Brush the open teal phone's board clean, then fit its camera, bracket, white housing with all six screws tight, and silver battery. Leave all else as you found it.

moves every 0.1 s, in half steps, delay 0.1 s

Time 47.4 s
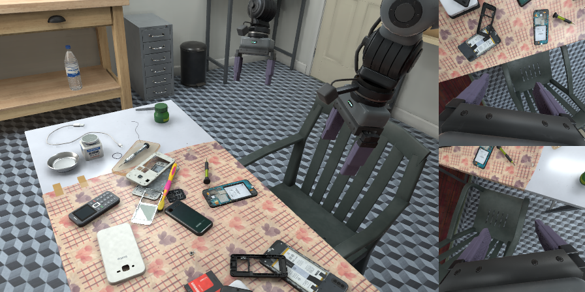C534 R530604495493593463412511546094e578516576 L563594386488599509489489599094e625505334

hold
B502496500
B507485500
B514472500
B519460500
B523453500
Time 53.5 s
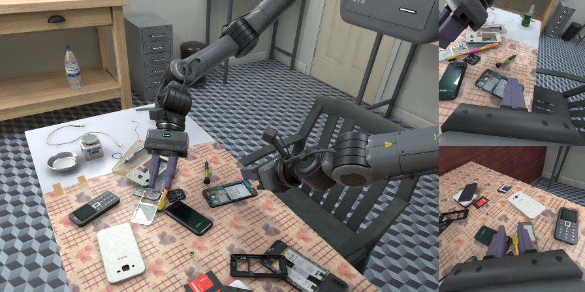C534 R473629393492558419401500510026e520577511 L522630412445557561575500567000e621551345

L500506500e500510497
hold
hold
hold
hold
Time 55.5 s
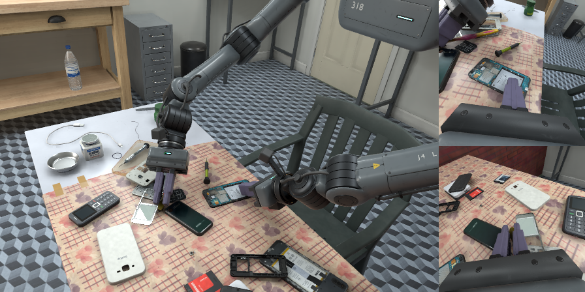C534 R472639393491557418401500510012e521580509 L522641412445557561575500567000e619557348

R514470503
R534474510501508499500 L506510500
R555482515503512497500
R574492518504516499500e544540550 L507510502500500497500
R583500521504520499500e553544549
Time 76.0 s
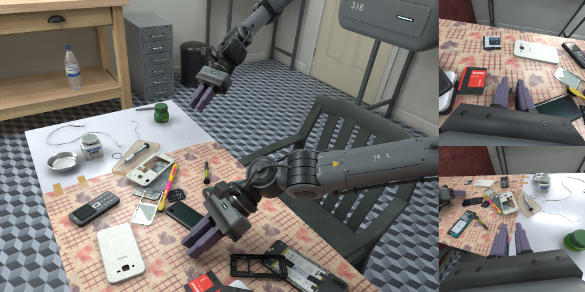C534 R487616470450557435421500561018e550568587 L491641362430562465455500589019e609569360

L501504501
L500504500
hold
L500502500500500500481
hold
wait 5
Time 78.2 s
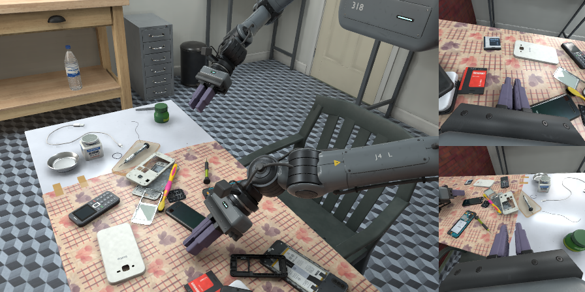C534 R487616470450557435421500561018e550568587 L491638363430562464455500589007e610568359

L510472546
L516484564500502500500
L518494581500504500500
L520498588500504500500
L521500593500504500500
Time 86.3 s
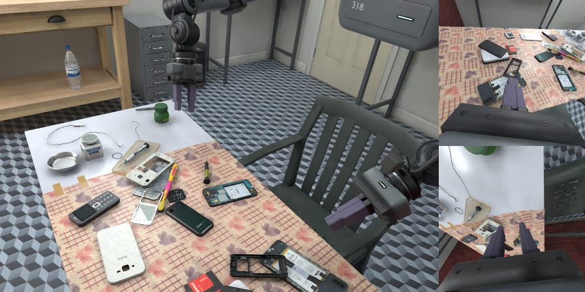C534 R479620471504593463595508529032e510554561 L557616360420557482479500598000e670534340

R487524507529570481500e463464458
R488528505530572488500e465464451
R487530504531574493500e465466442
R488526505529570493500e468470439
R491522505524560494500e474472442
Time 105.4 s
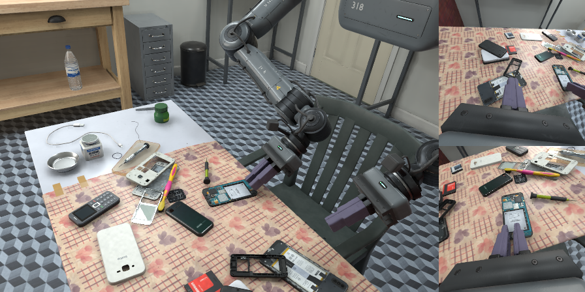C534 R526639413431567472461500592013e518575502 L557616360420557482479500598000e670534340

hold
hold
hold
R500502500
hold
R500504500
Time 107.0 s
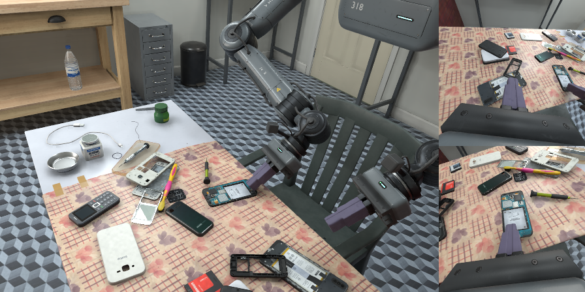C534 R526640413431567471461500592000e518575502 L557616360420557482479500598000e670534340

R500492500
R500480500
R499472499
R499474499
R500480500
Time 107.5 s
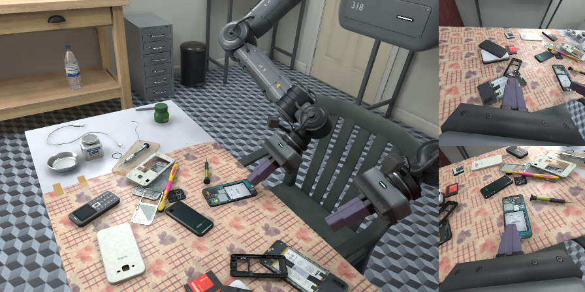C534 R526636413431567471461500592000e518575503 L557616360420557482479500598000e670534340

R500488500
R500494500
hold
hold
R486500502499496501540
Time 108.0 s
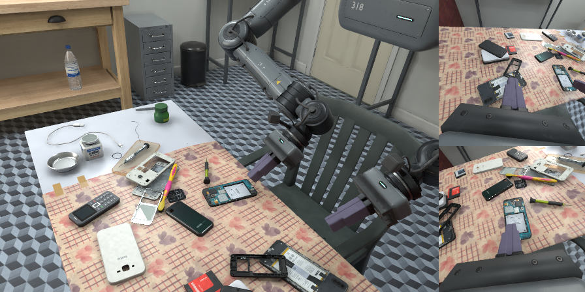C534 R526634413431567472461500592000e517575503 L557616360420557482479500598000e670534340

R470500506499492501540
R444498511500484503540
R425498513500478503540
R410496515500476503540e465468568
R405496518501474504540e469466572
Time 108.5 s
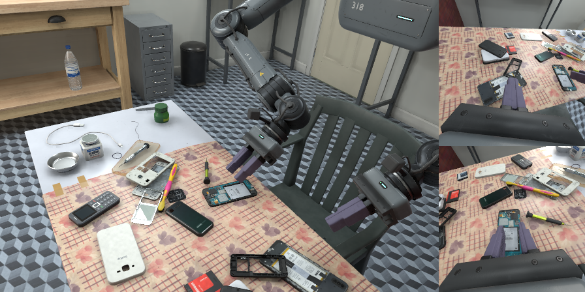C534 R510633416435565461447499585045e509568515 L557616360420557482479500598000e670534340

R403496519501472504539e468456568
R402496518501472504500e470452561
R406496516500472503500
R412498517500474503500
R410498518500474503500
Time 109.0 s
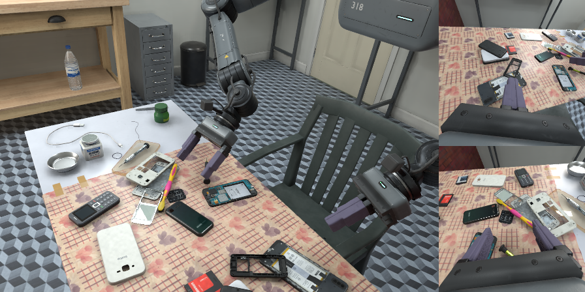C534 R484632421445563446427495568084e502556531 L557616360420557482479500598000e670534340

R407498518498472504500
R409496517498474504500
R420496517500476503500
R443498512501482501500
R466500507501490501500
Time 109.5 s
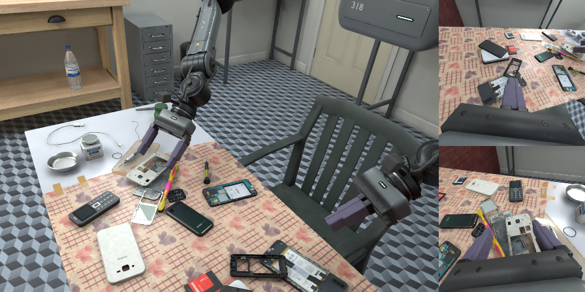C534 R461631426457562434414493550084e500549537 L557616360420557482479500598000e670534340

R484500504
R496500501500498500500
hold
hold
R500506500500500500496
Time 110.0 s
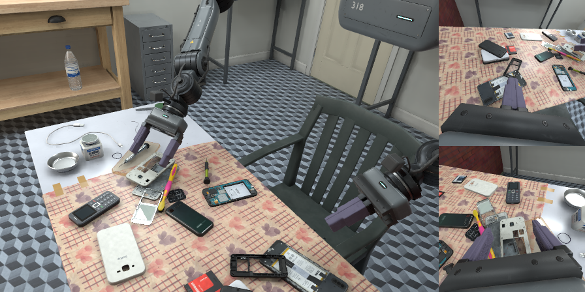C534 R459631426458562433413493548084e500548537 L557616360420557482479500598000e670534340

R500514500
R500520500
R500524500
R501524499501502501500
R500520500
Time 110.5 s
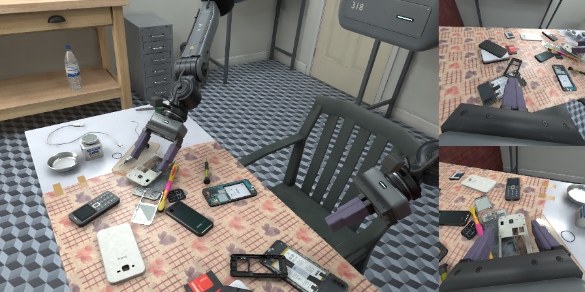C534 R459636426458562434413492548080e500551536 L557616360420557482479500598000e670534340

R500514500
R500508500
hold
hold
R500500500500500500483
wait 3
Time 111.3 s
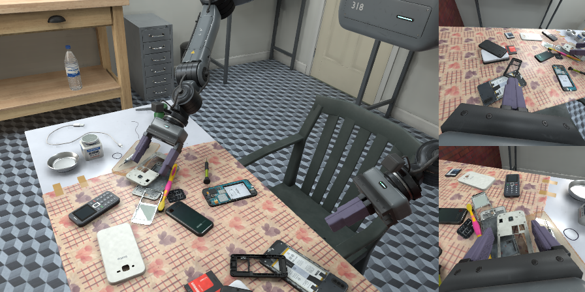C534 R459639426457562434413492549080e501553534 L557616360420557482479500598000e670534340

hold
hold
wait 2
R500498500
R500494500
R500484500
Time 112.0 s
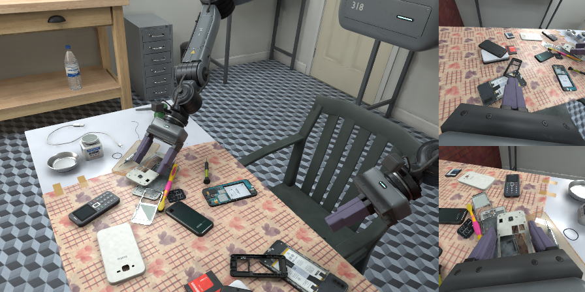C534 R459638426457562434413492549069e501552534 L557616360420557482479500598000e670534340

R501474499
R509468497500502500500
R521470494499508499500
R546478485499518499500e499498496
R566488477499524499500e502512482
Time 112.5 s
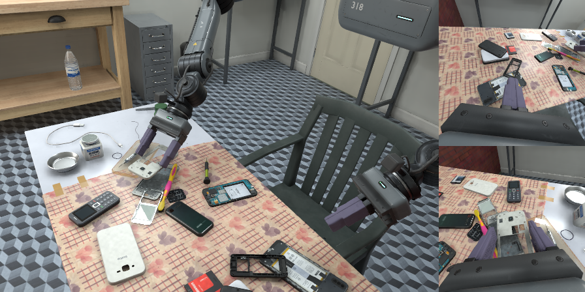C534 R464631425453562437417493555069e500550536 L557616360420557482479500598000e670534340

R580496472496528498500e508528471
R584504473496532498500
R584506473497532497500
R584504473497532497500
R587504473496534498500
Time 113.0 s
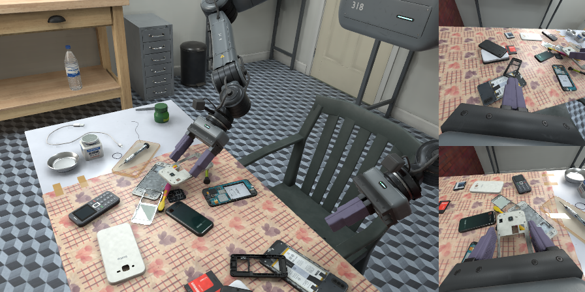C534 R487631417438561451436497576069e504560525 L557616360420557482479500598000e669534340

R592506472496534498500
R586508475497532497500
R573508479499528499500
R551512485499520499500
R533518491499512499500
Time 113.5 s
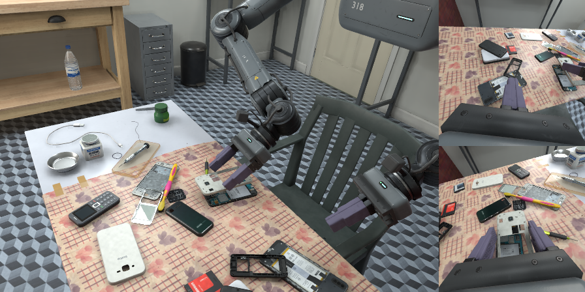C534 R508633411428562467459500591069e512570506 L557616360420558482479501598000e669534340

R516518496500506500500
R504512499
hold
hold
hold
R500506500494500500500
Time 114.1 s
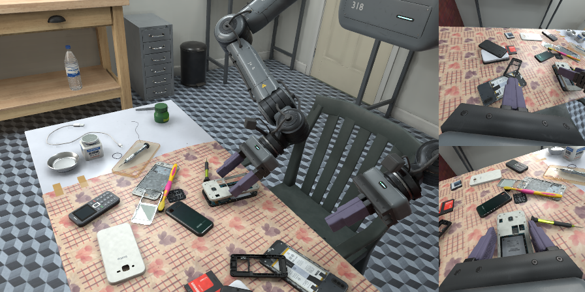C534 R510636410427562469461500592069e514571504 L557616360420557482479500598000e669534340

R501512501487500501500
R500512503489500500500
R499510501
R497506500
hold
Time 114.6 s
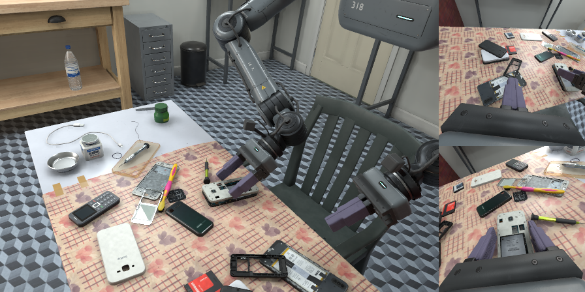C534 R510639410427559465461506592069e513569503 L557616360420557482479500598000e670534340

R497500497
R496500498
R496500498
R497502500500500497500
R497502500502500496500
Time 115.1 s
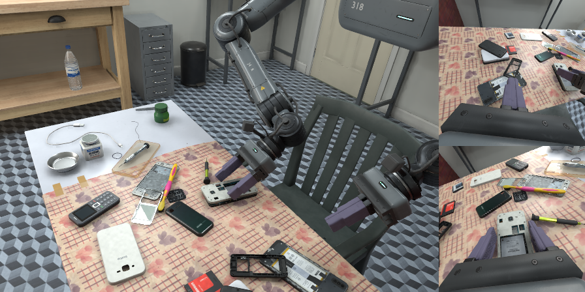C534 R509639410428560465461506592069e513570503 L557616360420557482479500598000e670534340

R499502499503500497500
R500502497
hold
R502500496501500499500
R502500496
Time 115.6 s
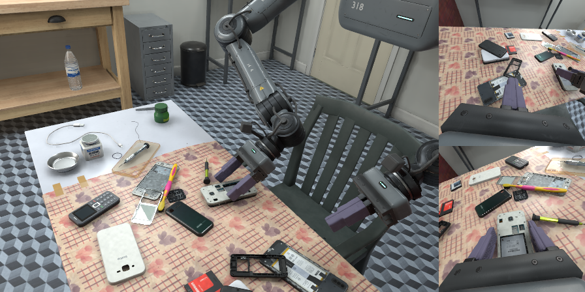C534 R509639409429562466461506592069e514571504 L557616360420557482479500598000e670534340

R502502496501500501500
R503502497503500503500
R501500499504500502500
R500502497504500502500
R502502496504500502500
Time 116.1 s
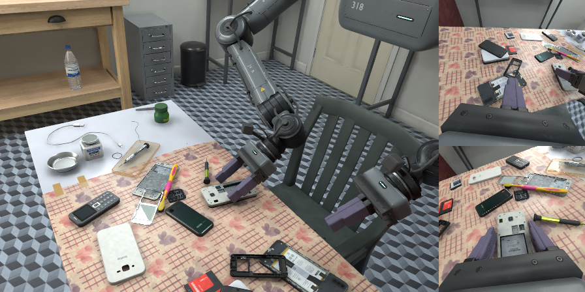C534 R510640409428562468462503592069e515572503 L557616360420557482479500598000e670534340

hold
R501502499503498500500
R501502499
R501502499501500501500
R501502499
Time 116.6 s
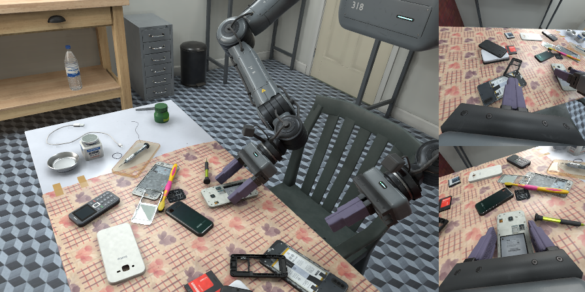C534 R510640408428562469461500592069e516572502 L557616360420557482479500598000e669534340

R500502500
R500504500
R500506500
R500506503
hold
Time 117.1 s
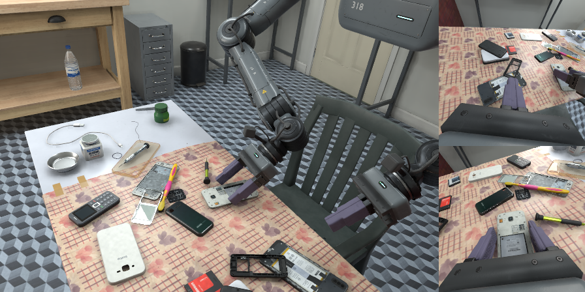C534 R510640408427562469461500592069e516572501 L557616360420557482479500598000e669534340

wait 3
R500504500
hold
R500502500
hold
R500502500501500499512
hold
hold
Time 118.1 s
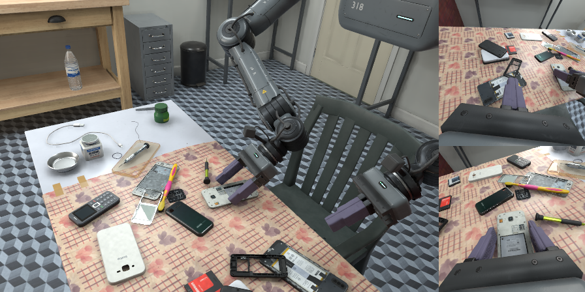C534 R510640408428562470461499592069e516573501 L557616360420557482479500598000e670534340

hold
hold
hold
R499496499
R497490500
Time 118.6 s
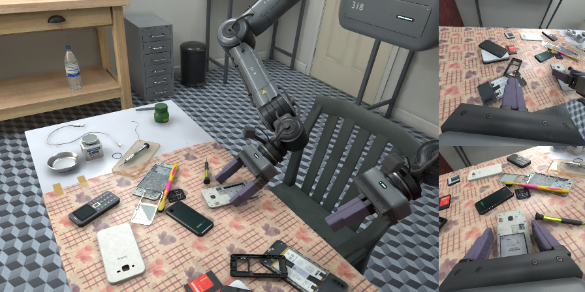C534 R510641408428562470461499592081e516573501 L557616360420557482479500598000e670534340

R499484501
R500474503501498499500
R498470504501496499500
R498482504501496499500
R499494501e494492500
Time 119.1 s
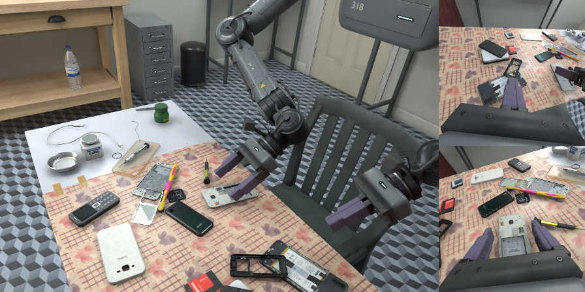C534 R510635408429563469459499591081e515572505 L557616360420557482479500598000e670534340

Re493488490
hold
Re498492489
Re498488483
Re499490482
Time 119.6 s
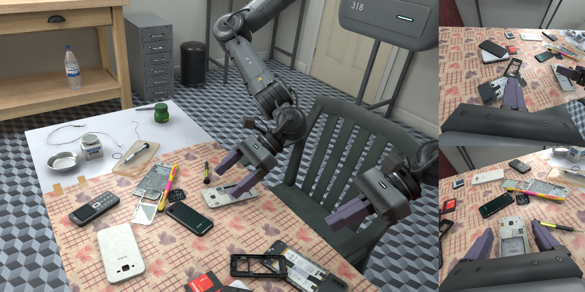C534 R510635409429563469459499591081e513569503 L557616360420557482479500598000e670534340

Re502492482
Re502490479
Re504488477
Re502486473
R500498506506496497460e496486481
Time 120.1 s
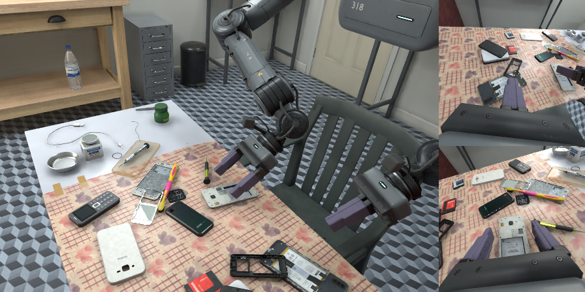C534 R510635408429563469459499591081e513565495 L557616360420557482479500598000e670534340

R492492521514482492460
R486490535522470485460
R481498547529460481500
R483506552535454479460
R483508555538450476462
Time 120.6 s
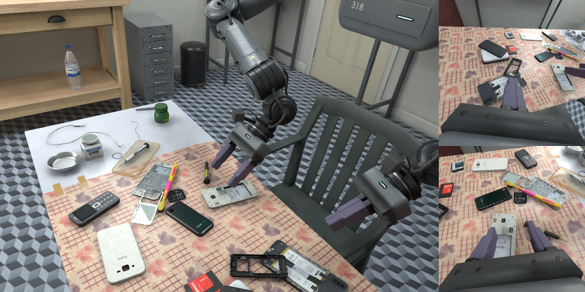C534 R507633415442574466440491580058e505556502 L557616360420557482479500598000e670534340

R482508557538450476500
R482506560535452476500
R482506560535450476500
R482506560535450476500
R482504560535450476500
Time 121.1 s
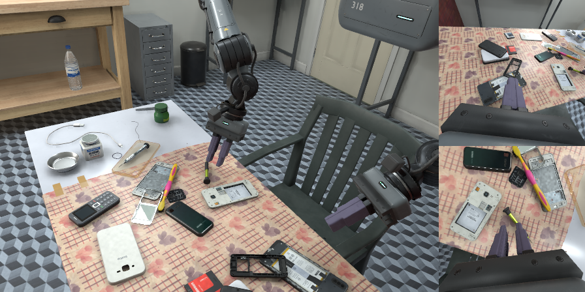C534 R502635433479595478407487534020e497540515 L557616360420557482479500598000e670534340

R483502555532454478500e493466490
R484502548528464483500e496472481
R489502532519474488500
R494502520512484492500
hold
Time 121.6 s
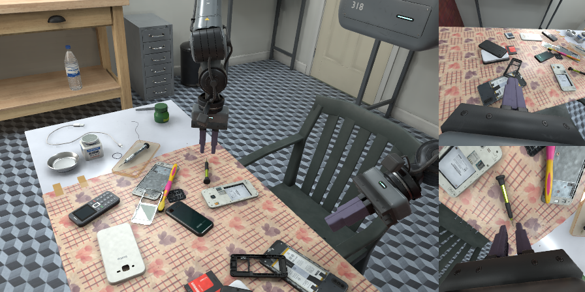C534 R498636446499600498400499498020e496534512 L557616360420557482479500598000e669534340

R499500501503498500500
R500500500
hold
R500502500
R500508500
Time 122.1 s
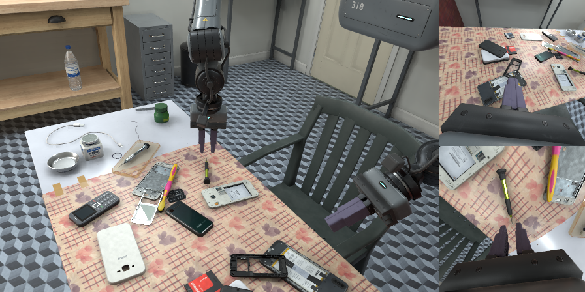C534 R498636446500600500400500496020e496534512 L557616360420557482479500598000e669534340

R499518499
R499526499
R500528500
R500524500
R500518500
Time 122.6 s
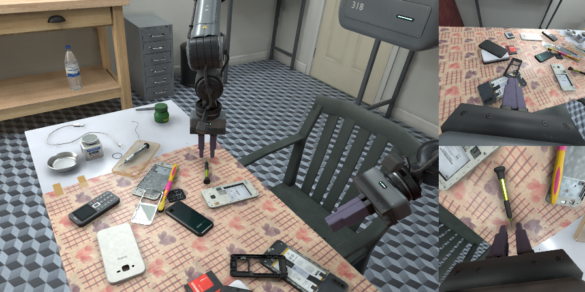C534 R498642446500600500400500496020e497538510 L557616360420557482479500598000e669534340

R500512500
R500506500500500500480
hold
hold
hold
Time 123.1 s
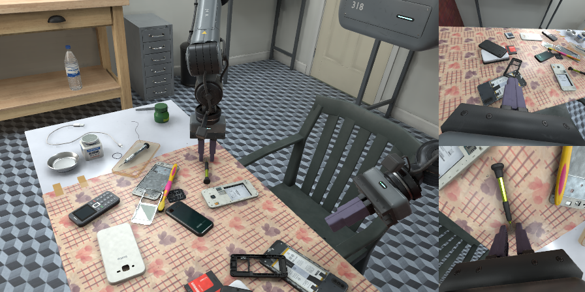C534 R498644446500600500400500496020e497539510 L557616360420557482479500598000e669534340

hold
hold
hold
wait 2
R500496500
R500488500 L497500503501502501500
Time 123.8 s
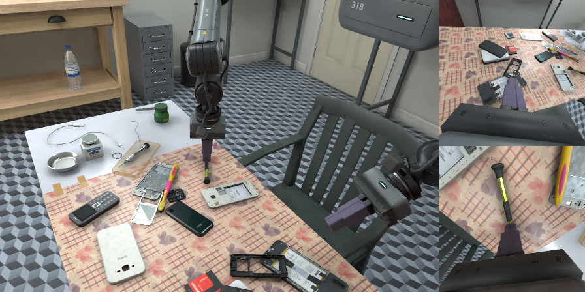C534 R498644446500600500400500496000e497539510 L557616360420557482479500598000e669534340

R500474500 L491500511501508504500
R503462497499496499500 L479500525503520506530
R507452490496488498500 L467500541503534509500
R513452479492480497500 L456500558504546513500
R524460467486468497500 L447500572507556516500
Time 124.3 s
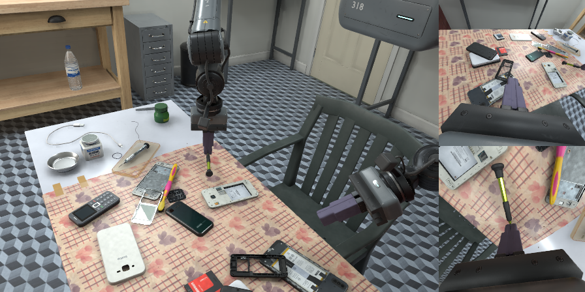C534 R499635444501600498400501490000e495533512 L552616367415553500498498600000e666536339

R534468457482456495500 L442500579508562517500
R538474453480450494500 L446500577508562517500
R536478456482454492500 L449500575508560517500e418518494
R527484467487466495500 L451500573508560517500
R515490481492480497500 L452498572507558516500
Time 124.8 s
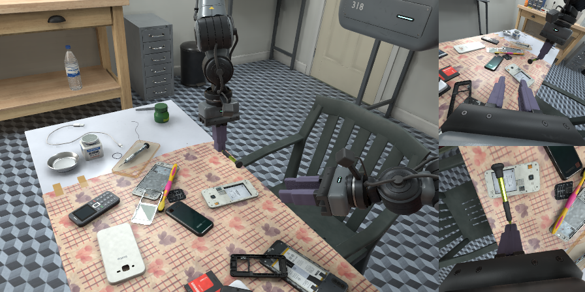C534 R508627433510598484412501452000e495530512 L537617388422537551553495584030e645542338

R506496492 L458500569507556513500
L465500557507548513500
L476498539504532510500
L489500521501518504500
L498500507
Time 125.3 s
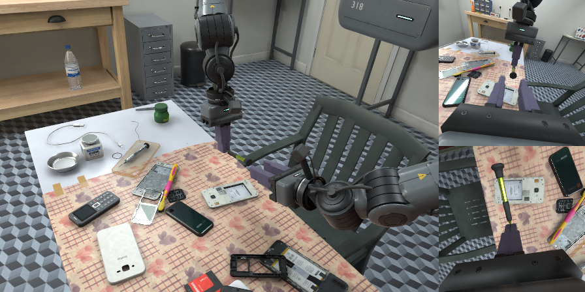C534 R509626432511598482415500447000e495530512 L527616403447526581584500555030e625546341

hold
L500500500
hold
L497500503
L494502508
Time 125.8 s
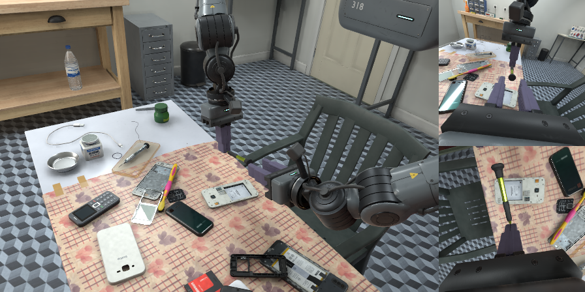C534 R509626431512598482415500447000e495530512 L527616404448526582585500553030e625546341

L491506517
L483510529
L476514539
L472514543
L469514546
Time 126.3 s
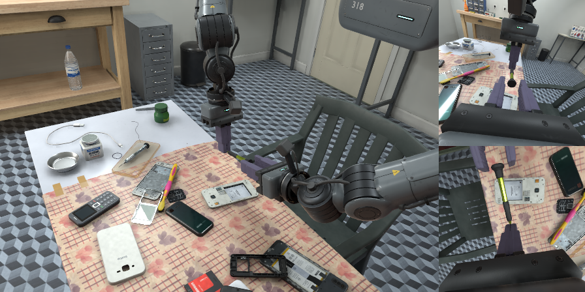C534 R509626432512598482415500447000e495531512 L522619412449526582585500553030e619550345

L470514547
L473514544
L476514539
L480512532
L485508522
